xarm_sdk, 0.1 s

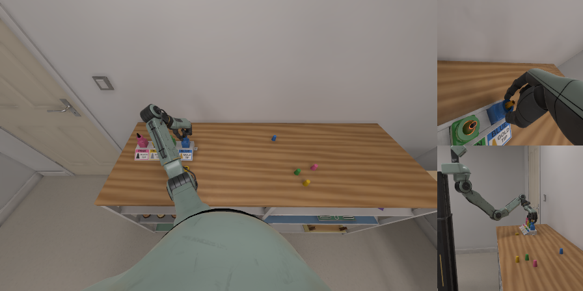R 687 259 125, 0 0 -100, 66 -75 0, 13, tips 8 34 148, 31 77 150, 8 54 84, -14 50 74. Base. Head 5 50. Camera 107 6 758, 64 5 -77, 8 -100 0
arm.set_servo_cartesian([686.9, 259.3, 125.4, -179.9, 0.0, 41.1])
arm.set_gripper_position(93)
arm.move_thumb(8.0, 33.7, 148.4)
arm.move_index(30.7, 76.8, 149.7)
arm.move_middle(8.5, 54.0, 83.8)
arm.move_ring(-14.1, 49.6, 73.7)
base.move(0.0, 0.0, 0.0)
head.move(4.6, 50.4)

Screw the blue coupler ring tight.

arm.set_servo_cartesian([686.8, 259.7, 125.7, -180.0, 0.0, 41.1])
arm.set_gripper_position(8)
arm.move_thumb(21.0, 41.7, 146.4)
arm.move_index(23.7, 68.8, 147.7)
arm.move_middle(8.5, 54.0, 83.1)
arm.move_ring(-14.2, 49.6, 73.8)
base.move(0.1, 0.0, 0.0)
head.move(4.7, 50.4)
